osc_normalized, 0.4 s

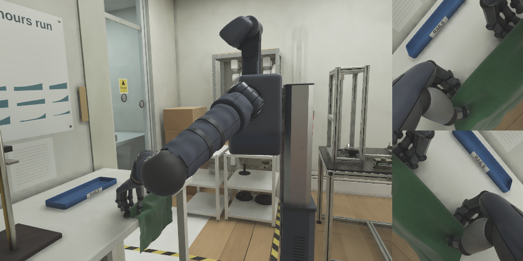R 443 34 17, 0 0 -100, 99 16 0, 22, tips 16 28 125, 21 68 125, 4 64 126, -12 59 122, -28 60 109. L 460 188 17, 0 0 -100, -92 38 0, 23, tips 15 -24 126, 21 -65 126, 3 -60 127, -12 -57 122, -28 -58 109. Base. Camera 1 976 421, 26 -95 -14, -97 -26 -4

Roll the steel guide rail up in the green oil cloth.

[0.000, 0.000, 0.000, 0.000, 0.000, 0.000, 0.87, 0.021, 0.158, -0.096, -0.005, -0.089, -0.036, 0.005, -0.043, -0.018, 0.000, 0.000, 0.000, 0.000, 0.000, 0.000, 0.000, 0.000, 0.000, 0.000, 0.000, 0.000, 0.87, 0.032, -0.248, -0.112, -0.005, 0.121, -0.051, 0.007, 0.045, -0.030, 0.000, 0.000, 0.000, 0.000, 0.000, 0.000, 0.000, 0.000, 0.000]
